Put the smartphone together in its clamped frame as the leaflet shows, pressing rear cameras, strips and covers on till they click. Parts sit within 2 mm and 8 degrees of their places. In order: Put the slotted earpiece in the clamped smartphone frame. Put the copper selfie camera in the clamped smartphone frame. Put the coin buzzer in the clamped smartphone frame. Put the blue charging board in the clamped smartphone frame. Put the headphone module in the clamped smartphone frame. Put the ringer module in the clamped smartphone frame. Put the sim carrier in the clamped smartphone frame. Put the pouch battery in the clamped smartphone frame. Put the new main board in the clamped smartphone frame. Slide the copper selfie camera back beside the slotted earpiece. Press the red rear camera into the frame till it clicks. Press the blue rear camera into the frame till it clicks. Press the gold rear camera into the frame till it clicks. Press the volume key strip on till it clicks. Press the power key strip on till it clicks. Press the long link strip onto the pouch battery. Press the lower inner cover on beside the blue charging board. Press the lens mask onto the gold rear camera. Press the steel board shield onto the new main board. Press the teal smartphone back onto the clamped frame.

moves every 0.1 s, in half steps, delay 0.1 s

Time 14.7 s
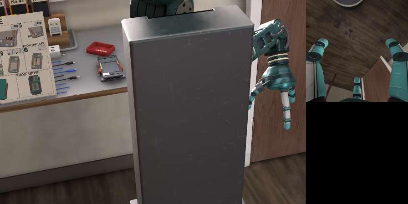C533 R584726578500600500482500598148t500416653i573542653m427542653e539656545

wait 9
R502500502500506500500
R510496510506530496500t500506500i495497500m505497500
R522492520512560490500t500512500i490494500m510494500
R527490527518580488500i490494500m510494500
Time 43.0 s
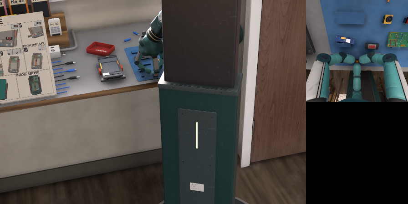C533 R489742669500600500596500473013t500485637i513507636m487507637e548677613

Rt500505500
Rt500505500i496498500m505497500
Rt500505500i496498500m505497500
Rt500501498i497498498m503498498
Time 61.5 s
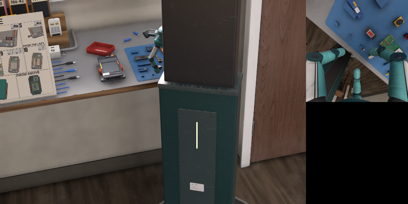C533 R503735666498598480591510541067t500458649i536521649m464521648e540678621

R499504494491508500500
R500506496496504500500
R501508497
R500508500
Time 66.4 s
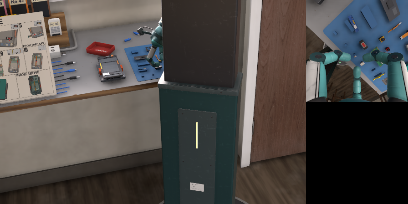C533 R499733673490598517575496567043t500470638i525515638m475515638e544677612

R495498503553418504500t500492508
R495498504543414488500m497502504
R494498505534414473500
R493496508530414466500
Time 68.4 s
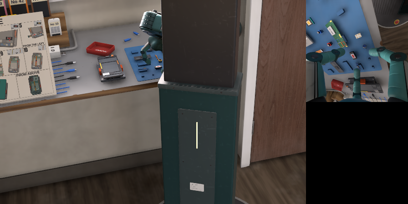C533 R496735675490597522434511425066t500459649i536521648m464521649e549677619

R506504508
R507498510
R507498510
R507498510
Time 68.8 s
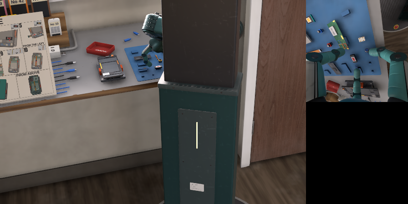C533 R498737677491597522439512422066t500459649i536521648m464521649e550677618

R507498510
R503498510
R496498511
R492498511
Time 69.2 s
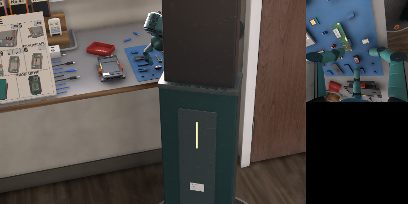C533 R499737679490597522439512422066t500459649i536521648m464521649e549677618

R492498511
R494498510
R495498509
R495498509
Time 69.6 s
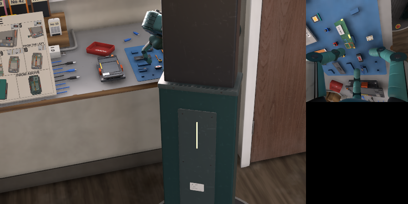C533 R497736681490597522439512422066t500459649i536521648m464521649e547678619

R494496510
R496494506
R500492504
R507492505
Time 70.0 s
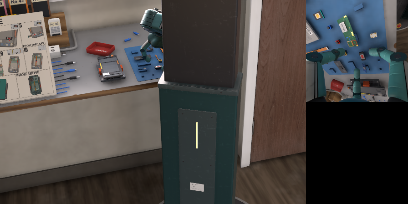C533 R496735683490597522439512422066t500459649i536521648m464521649e546678619

R511492508
R507494505
hold
hold
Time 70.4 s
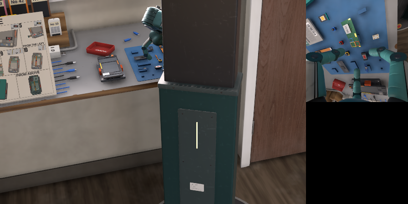C533 R498734684490597522439512422066t500459649i536521648m464521649e546678619

R500500500
R501500497498500501500
R498498486487504504500
R492498470470510508500
R489498459458516509500
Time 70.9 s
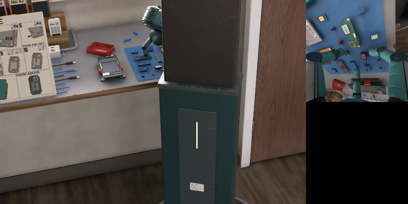C533 R497734682489598516437505423066t500459649i536521648m464521649e545678619

R488500452452518510500
R489502459459514506500
R492504470470508503500
R497502484484504503500
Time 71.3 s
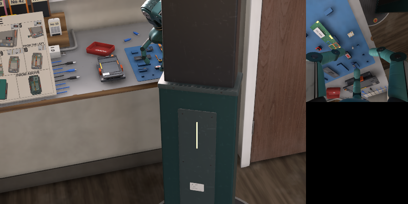C533 R495734672483598488429480432066t500459649i536521648m464521649e540678623

hold
hold
hold
hold
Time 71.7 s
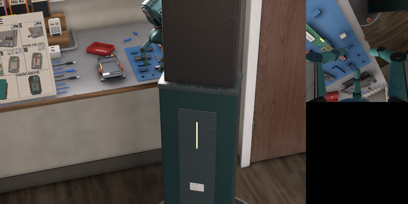C533 R494734670482597484429475434066t500459649i536521648m464521649e540678623

hold
R501502502
hold
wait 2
R496502502499500498500
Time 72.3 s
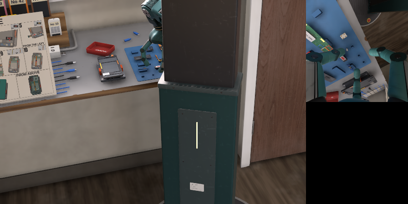C533 R495734671482597484429476434066t500459649i536521648m464521649e540678623

R495504503
R495506503
R496508500
R497510499
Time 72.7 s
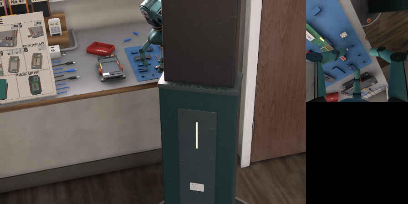C533 R494735671483597483429476434066t500459649i536521648m464521649e539678624

R500508500
R500506500
R499502498
R497502493
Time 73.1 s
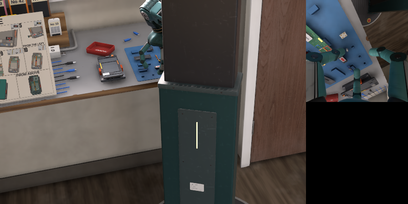C533 R493737671482597483429476434066t500459649i536521648m464521649e539678624

R497500490
R498500487
R497500490
R497500493
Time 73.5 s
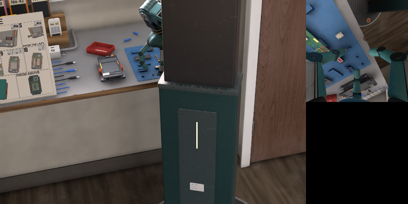C533 R493737669483597483429476434066t500459649i536521648m464521649e540678623

R499498498
R504498500
R509500500
R510504497
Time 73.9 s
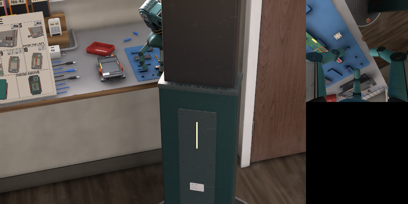C533 R493737668483597483429476434066t500459649i536521648m464521649e540678623

R510506497
hold
R502504499
hold
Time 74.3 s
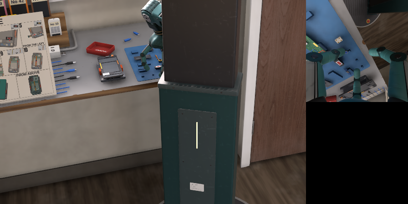C533 R495738668482597483429476434066t500459649i536521648m464521649e541678622

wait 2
R499500498
R498502496
R494502496
R492502497
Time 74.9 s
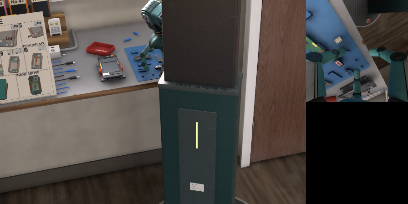C533 R494738668483597484429476434066t500458649i536521648m464521649e541678622

R489502496
R489502496
R488502497t500501500
R488502497
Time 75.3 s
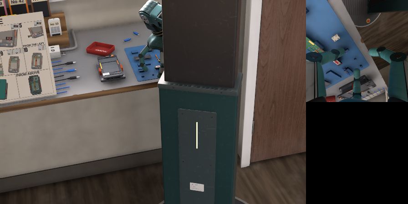C533 R493738667483597484428476434067t500458649i536521648m464521649e541678623

R489502496t500501500
R492502497t500501500
R493502499t500501499
R496500500
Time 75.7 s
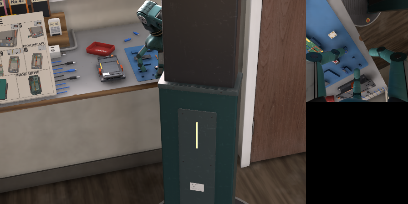C533 R491738667483597484428477434067t500458649i536521648m464521649e540678623

R498498501
R503494501t500502497i497498496m502499496
R503492501t500506493i492496489m507496489
R503492501t500512489i490494489m510494488
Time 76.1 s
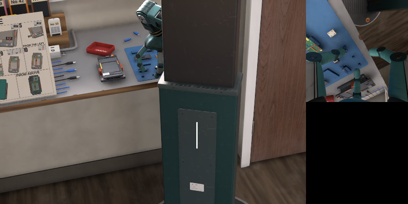C533 R491738667483597483429476434065t500460647i535520647m465520648e540678623

R501494502502500499500i490494493m510494492
R502494504503500496500t500507495i491495497m509495497
R504496505506500495500i491495499m509495499
R505496506507500492500t500502500i490494500m511494500
